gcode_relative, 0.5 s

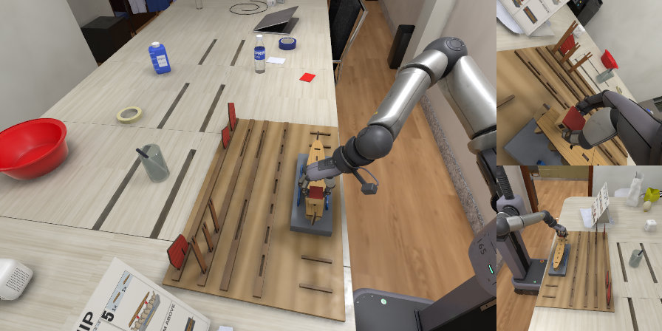R 437 -146 156, -1 0 -100, 100 0 -1, 28, tips 13 17 104, 20 57 105, 5 57 105, -8 36 47. Base. Camera 495 294 711, 17 -66 -73, -98 -20 -5

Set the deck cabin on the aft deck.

G91 G1 X-1.5 Y-1.5 Z-2.7 A-0.1 B-1.0 C0.0 S12.9
